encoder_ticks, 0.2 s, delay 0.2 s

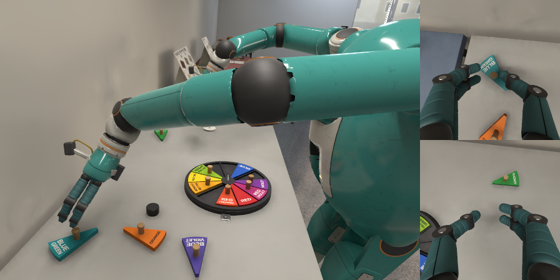R joints 72 79 -69 113 -110 59 -43, 515 -280 148, 46 10 -88, 19 -98 -1, 32, tips 0 -25 145, 12 24 146, -12 24 146. L joints 87 38 -93 58 -118 66 -32, 677 270 75, 43 38 -82, 20 -93 -32, 32, tips 0 25 146, 12 -24 147, -12 -24 147. Torso joints 487. Base. Camera 377 701 460, 6 -91 -41, -99 -9 5
2866,2942,1259,3332,794,2720,1556,32,0,-25,145,12,24,146,-12,24,146,3040,2479,985,2713,707,2800,1689,32,0,25,146,12,-24,147,-12,-24,147,487,0,0,2048

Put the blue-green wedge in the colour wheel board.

2867,2941,1258,3333,791,2722,1558,32,0,-25,145,12,24,146,-12,24,146,3026,2459,984,2676,704,2782,1679,22,0,20,146,12,-19,147,-12,-19,147,487,0,0,2048
